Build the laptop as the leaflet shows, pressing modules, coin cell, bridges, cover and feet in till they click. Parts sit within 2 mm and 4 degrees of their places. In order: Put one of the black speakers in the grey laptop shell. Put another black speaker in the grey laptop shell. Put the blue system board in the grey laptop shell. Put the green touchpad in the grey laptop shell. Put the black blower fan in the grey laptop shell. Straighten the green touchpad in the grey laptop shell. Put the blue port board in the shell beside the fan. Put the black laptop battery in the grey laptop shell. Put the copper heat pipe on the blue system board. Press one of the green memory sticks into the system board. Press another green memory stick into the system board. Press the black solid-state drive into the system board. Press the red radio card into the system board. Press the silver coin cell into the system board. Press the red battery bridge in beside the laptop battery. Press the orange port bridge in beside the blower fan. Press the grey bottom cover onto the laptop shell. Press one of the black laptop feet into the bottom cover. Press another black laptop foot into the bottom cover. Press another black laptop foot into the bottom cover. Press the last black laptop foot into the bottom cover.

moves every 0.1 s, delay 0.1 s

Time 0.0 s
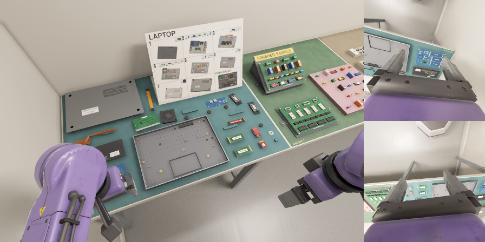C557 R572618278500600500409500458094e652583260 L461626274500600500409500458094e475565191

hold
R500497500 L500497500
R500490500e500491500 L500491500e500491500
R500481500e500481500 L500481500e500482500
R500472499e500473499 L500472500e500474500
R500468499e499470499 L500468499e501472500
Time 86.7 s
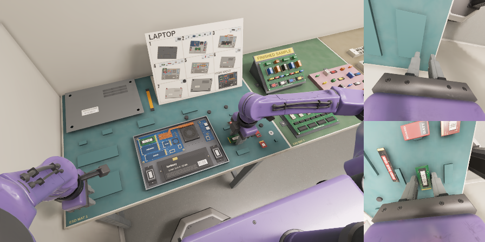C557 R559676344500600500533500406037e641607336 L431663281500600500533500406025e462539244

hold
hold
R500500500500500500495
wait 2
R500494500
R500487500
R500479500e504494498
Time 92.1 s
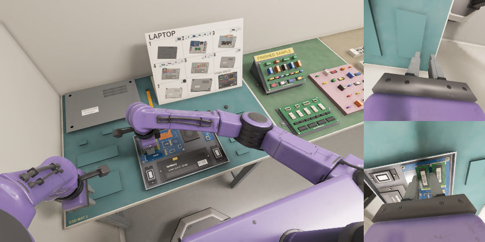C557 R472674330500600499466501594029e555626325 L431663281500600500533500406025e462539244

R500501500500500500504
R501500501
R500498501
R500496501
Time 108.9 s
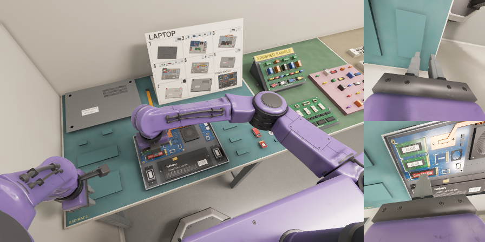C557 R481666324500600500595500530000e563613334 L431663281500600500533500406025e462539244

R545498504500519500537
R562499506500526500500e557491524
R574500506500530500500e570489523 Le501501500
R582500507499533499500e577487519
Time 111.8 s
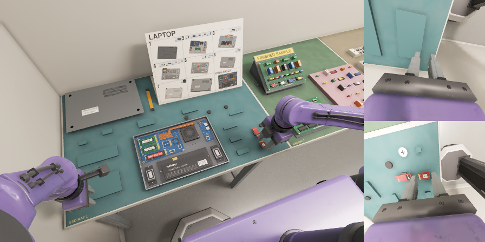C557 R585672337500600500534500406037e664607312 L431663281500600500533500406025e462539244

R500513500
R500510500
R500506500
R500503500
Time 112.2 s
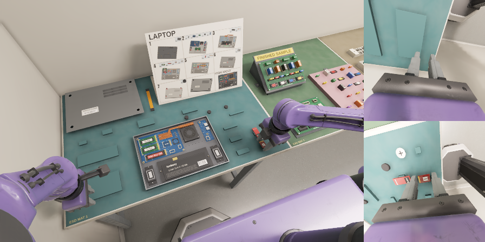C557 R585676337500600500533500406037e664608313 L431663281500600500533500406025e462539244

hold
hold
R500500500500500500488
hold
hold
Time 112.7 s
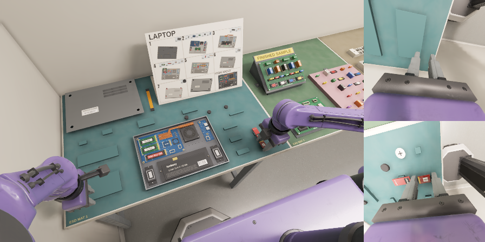C557 R585676337500600500533500406029e664608313 L431663281500600500533500406025e462539244

hold
hold
R500500500500500500495
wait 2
R500494500
R500487500
R499478500
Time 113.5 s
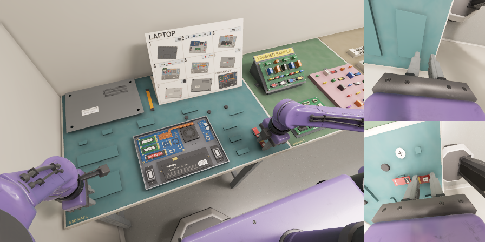C557 R585675337500600500533500406029e664608313 L431663281500600500533500406025e462539244

R497474500500501500500
R489475500500505500500
R479481500499510500500
R462489501499518500500e472493539
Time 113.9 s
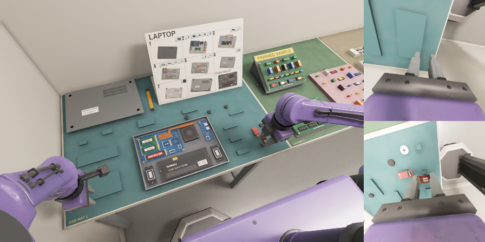C557 R582667337500600500529500404029e663606315 L431663281500600500533500406025e462539244

R446495502500525500500
R431498502500532500500
R421499502500536500500
R416500501500538501500e421485553
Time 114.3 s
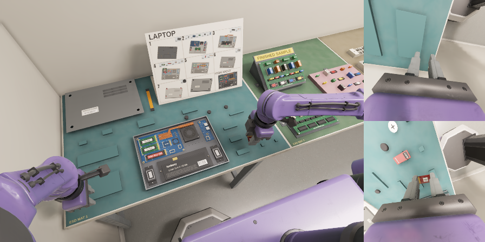C557 R562666337501600500497500400029e645601332 L431663281500600500533500406025e462539244

R414500501501539501500e416486544
R414500501501540501500e413486533
R414499502501540501500e413487524
R414500502501540501500e414488514
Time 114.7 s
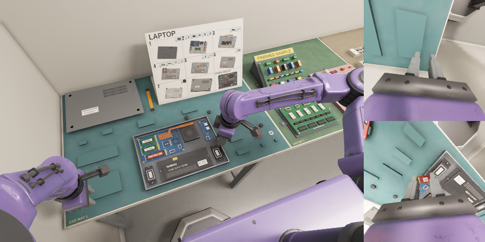C557 R534666337501600500454500411029e616596344 L431663281500600500533500406025e462539244

R414500502501540502500e415490505
R415500502501540502500e417493497
R418500502501539502500e420496490
R427500502501534502500
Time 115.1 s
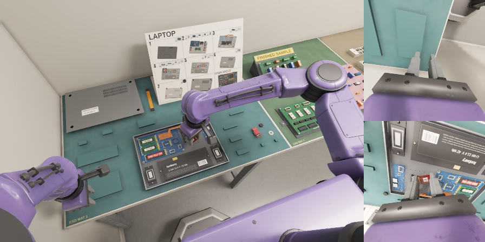C557 R507666336501600500420501440029e588594343 L431663281500600500533500406025e462539244

R438501502501529501500
R456504502501520501500
R472507502500513501500
R487510502
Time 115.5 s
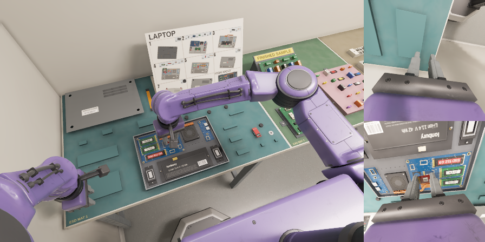C557 R489667335501600500406501465029e571594337 L431663281500600500533500406025e462539244

R496512502500503501500
R499510501e499508501
R500508500
hold
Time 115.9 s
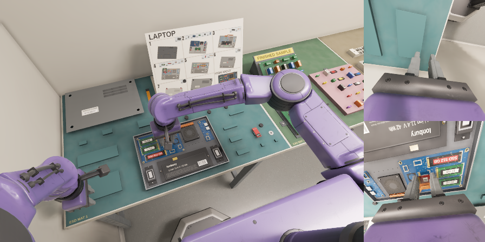C557 R488670336500600500406500466029e570596337 L431663281500600500533500406025e462539244

hold
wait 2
R500501501
R500502501
R500506501
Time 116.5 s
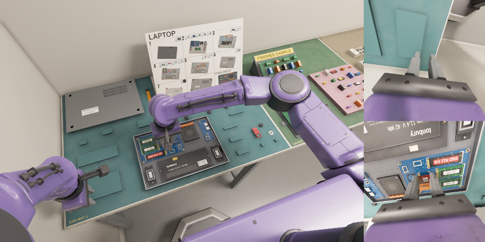C557 R488671336500600500406500466029e570597337 L431663281500600500533500406025e462539244

R500509500
R500510500500499500500
R500508500
R500505500
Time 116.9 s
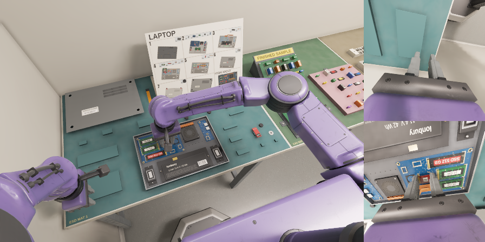C557 R488674336500600500406500466029e569598337 L431663281500600500533500406025e462539244

R500502500500500500510
R500501500500500500504
R501500500
R501498500
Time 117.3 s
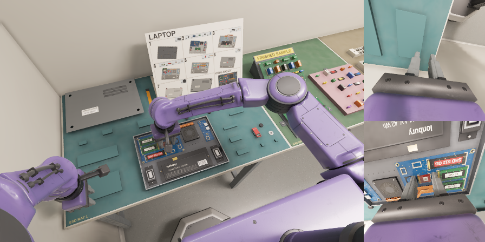C557 R488674336500600500406500466033e569598337 L431663281500600500533500406025e462539244

R501496500
R500495500
hold
hold
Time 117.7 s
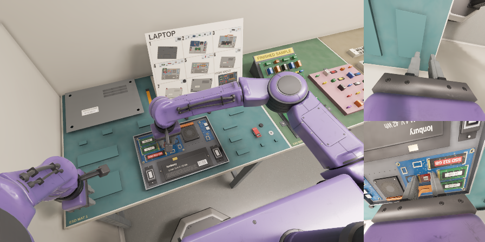C557 R488673336500600500406500466033e569597337 L431663281500600500533500406025e462539244

hold
R500500500500500500467
hold
hold
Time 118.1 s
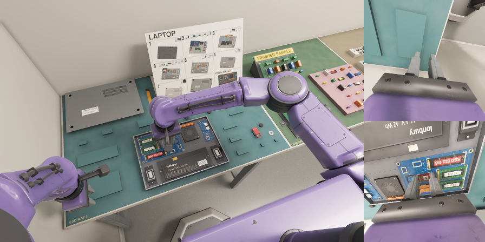C557 R488673336500600500406500466000e569597337 L431663281500600500533500406025e462539244

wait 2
R500503500
R500507500
R500510500
R500512500e501510501
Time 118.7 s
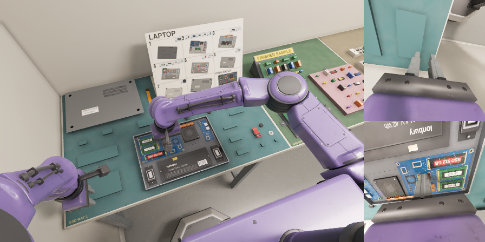C557 R488674336500600500406500466000e569598337 L431663281500600500533500406025e462539244

R500515500e500512501
R500518500e499510500
Re499509500
R500517500
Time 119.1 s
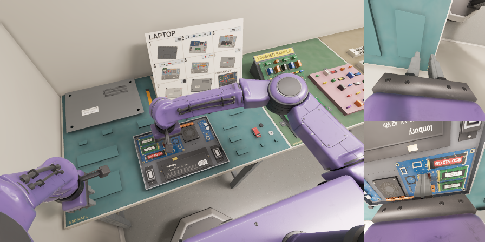C557 R488674336499600501406499466000e569599337 L432663281500600500533500406025e462539244

hold
R500516500
R500511500
R500506500
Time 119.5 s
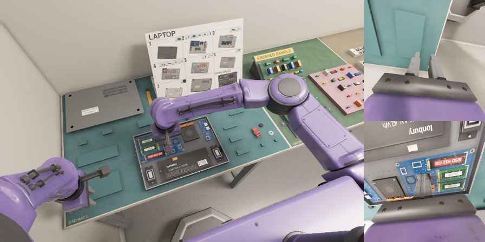C557 R488674336499600501406500466000e569599337 L432663281500600500533500406025e462539244

R500503500
R500501500
hold
hold
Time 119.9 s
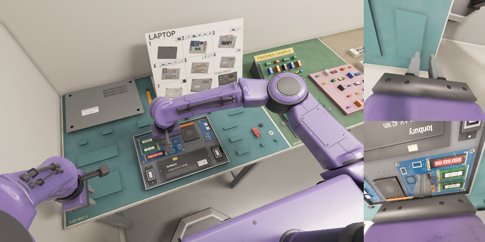C557 R488674336500600500406500466000e569598337 L431663281500600500533500406025e462539244

R500501500
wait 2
R500495500
R500489500
R500481500
R502477500e505488500
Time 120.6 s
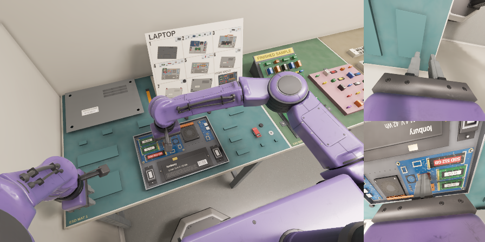C557 R488671336500600500406500466000e570596337 L431663281500600500533500406025e462539244

R507480501e509489502
R515486501e516491505
R530493503e529493510
R544497505500500500528e543493513
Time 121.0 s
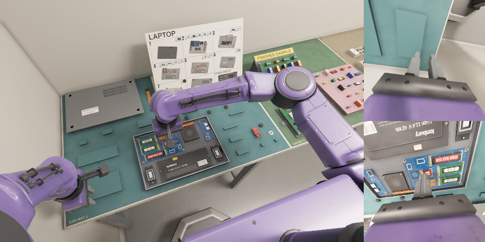C557 R494666337500600500406500465000e574593339 L431663281500600500533500406025e462539244

R561499506e558491514
R572500507e569491511
R580500508e577491506
R584501508e581495500
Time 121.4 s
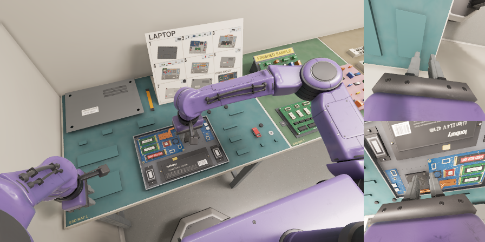C557 R517666340499600500406499465028e595590344 L431663281500600500533500406025e462539244

R585501508e583498493
R586501507e583503486
R586500507e582508478
R586500508500501499500e583510469
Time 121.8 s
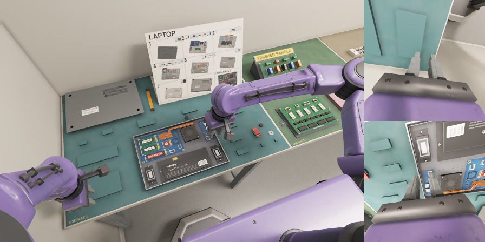C557 R541666344499600500406499466028e623590341 L431663281500600500533500406025e462539244

R586501508e579514461
R586501508e575519453
R585501507
R583500507
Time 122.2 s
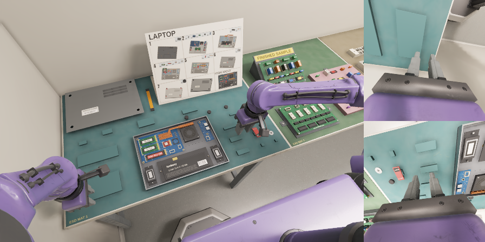C557 R572666348499600501406499466028e650596328 L431663281500600500533500406025e462539244

R577500507
R568501506
R553504505
R538508504
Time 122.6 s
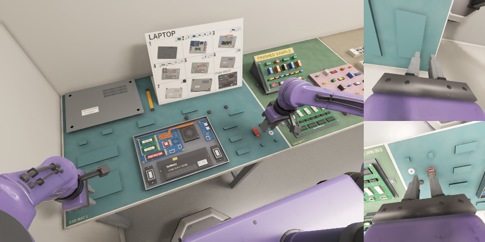C557 R592666351499600501406499466028e666604310 L431663281500600500533500406025e462539244

R523512502
R512515501
R505515500
R501513500
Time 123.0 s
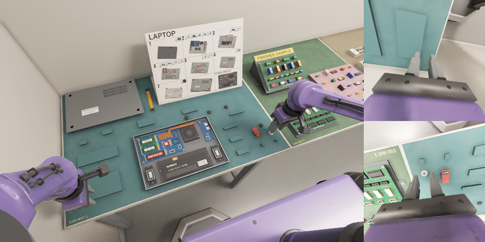C557 R598671351500600500406500466028e668607306 L431663281500600500533500406025e462539244

R500509500
hold
hold
hold
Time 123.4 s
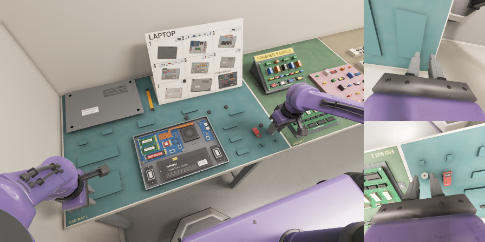C557 R597672351500600500406500466028e668607306 L431663281500600500533500406025e462539244

hold
R500502501
R500504502
R500509502
R499514501
R500515500
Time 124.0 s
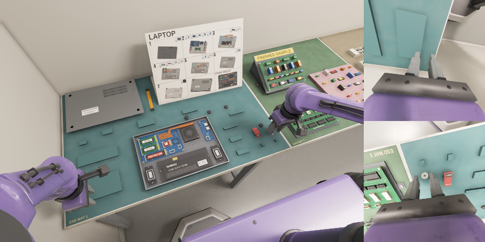C557 R597675352500600500406500466028e667607307 L431663281500600500533500406025e462539244

R500513500
R500508500
hold
hold
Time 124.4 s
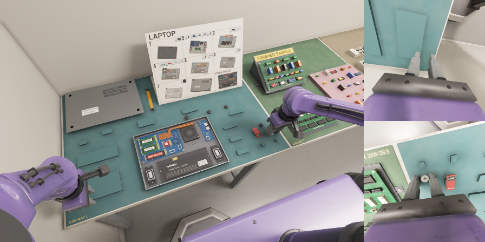C557 R597678352500600500406500466028e667607308 L431663281500600500533500406025e462539244

hold
R500501500500500500487
hold
hold
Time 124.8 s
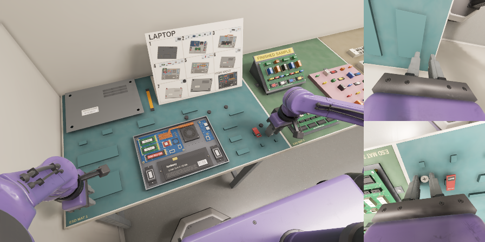C557 R597678352500600500406500466019e667607308 L431663281500600500533500406025e462539244

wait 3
R500495500
R500488500
R499478500
R497471499
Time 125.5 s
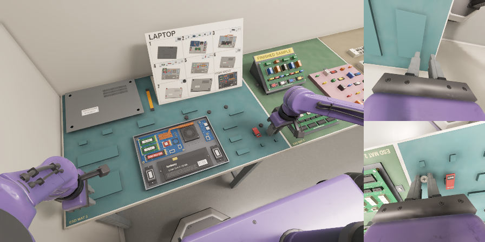C557 R597674352500600500406500466019e667607307 L431663281500600500533500406025e462539244

R490471498
R480475498
R463484497
R447492496e470479545
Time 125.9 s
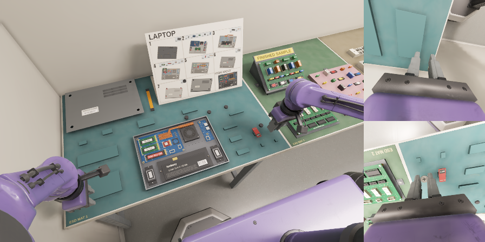C557 R592667351500600501406500467019e665604311 L431663281500600500533500406025e462539244

R432497494e458477555
R422499493
R417500492
R415500492
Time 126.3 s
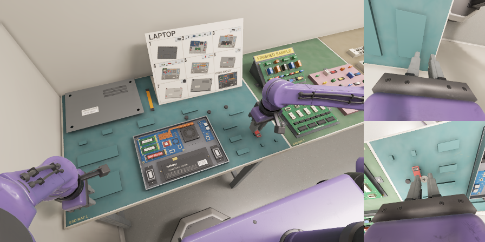C557 R565666348501600500406501466019e648595329 L431663281500600500533500406025e462539244

R414500491e424482545
R414500491e420487537
R414500492e418493529
R414500492e417496521
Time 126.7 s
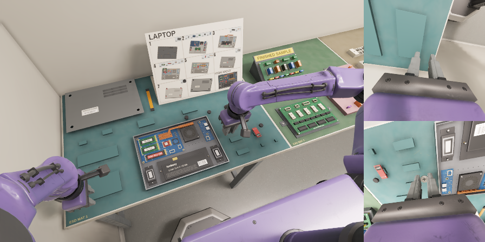C557 R538666344501600500406501466019e622590341 L431663281500600500533500406025e462539244

R414500492e418501514
R415500492e418502506
R420500492e424506500
R428500493e433508495
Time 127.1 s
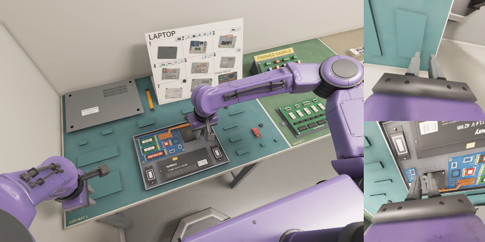C557 R511666341501600500406501466019e594590343 L431663281500600500533500406025e462539244

R443502494
R459504496
R476508498
R488510500
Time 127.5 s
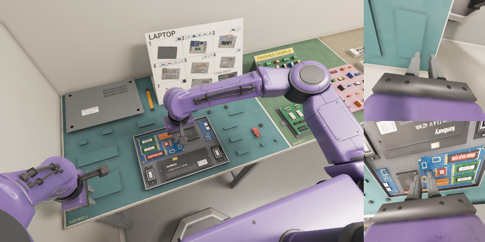C557 R498667338500600500406500466019e579592341 L431663281500600500533500406025e462539244

R496511501
R499510501
R500507501
hold
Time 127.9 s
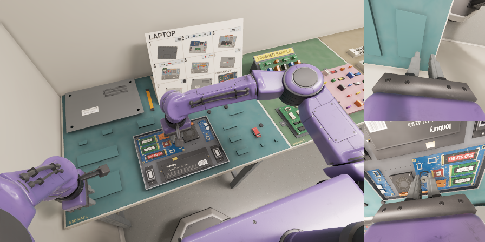C557 R497670339500600500406500466019e578594340 L431663281500600500533500406025e462539244

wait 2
R500501500
R500503501
R500506501
R500509501
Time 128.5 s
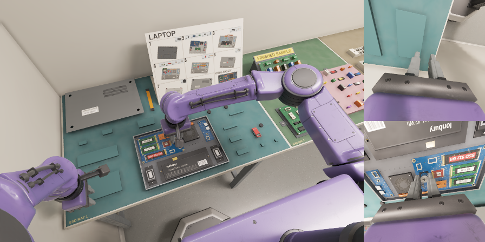C557 R497671339500600500406500466019e578594340 L431663281500600500533500406025e462539244

R500510500e499508501
R500509500e499508501
hold
R500502500500500500510
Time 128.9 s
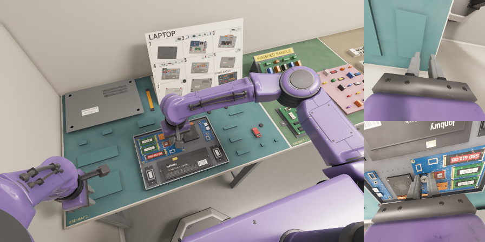C557 R497674339500600500406500466019e577597341 L431663281500600500533500406025e462539244

R500501500500500500504
R500500500
R500498500
R500496500
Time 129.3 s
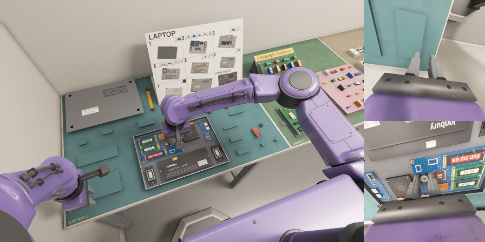C557 R497674339500600500406500466023e577597341 L431663281500600500533500406025e462539244

hold
R500497500
hold
R500499500500500500477
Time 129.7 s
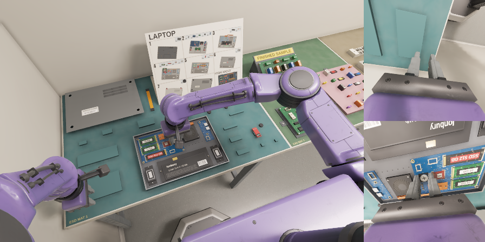C557 R497673339500600500406500466023e577596341 L431663281500600500533500406025e462539244

R500500500
R500501500
R501505499
R501508499
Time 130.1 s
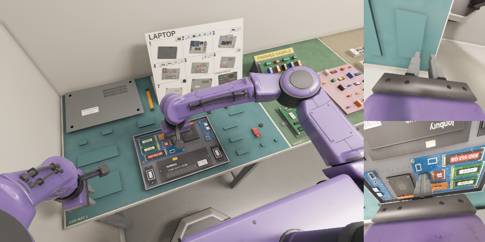C557 R496673339500600500406500466000e577596341 L431663281500600500533500406025e462539244

R500511499
R500514500
R500515500
R500517500
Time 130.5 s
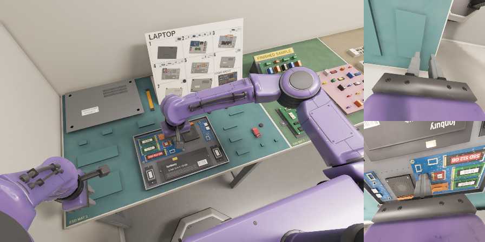C557 R497674339499600501406500467000e577596340 L432663281500600500533500406025e462539244

hold
hold
R500515500
R500513500
R500508500e501506501
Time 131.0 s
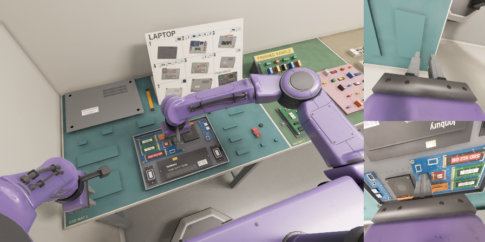C557 R497674339499600501406500467000e577596340 L432663281500600500533500406025e462539244

R501503500e501503501
R500502500e501503501
R500501500
hold
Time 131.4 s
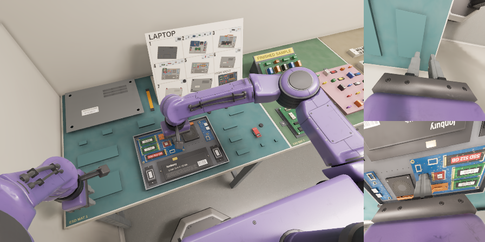C557 R497674339500600500406500466000e577597341 L431663281500600500533500406025e462539244

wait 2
R500495500 L501500503500503500500
R500489500 L503500509500507500500
R501481500 L507500523500517500500
R503477500 L511500537500527500500
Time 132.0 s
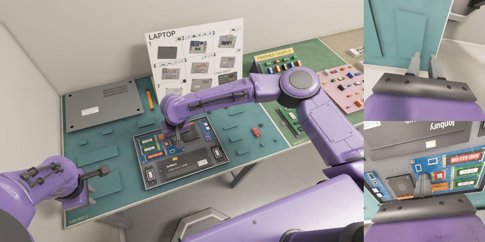C557 R496671339500600500406500466000e578595340 L432663284500600500526500403025e462540245

R512480502e513489502 L516500552500538500500
R523486504e524492505 L519500562500546500500
R541493506e541494508 L521500568500550500500
R558497509500500500528e556494508 L522500571500552500500
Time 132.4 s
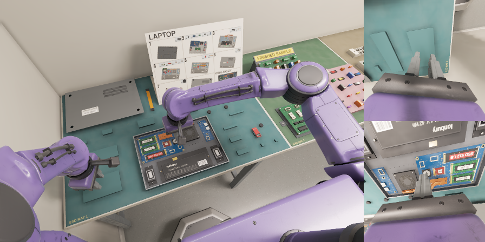C557 R501666340500600500406500466000e585591342 L436663300500600499486499401025e457543253

R572499510e570494505 L522500571501552500500
R581500511e577497500 L522499571501552499500
R584500511e581499493 L522499569501551499500
R585500511e582503486 L520500565501548500500
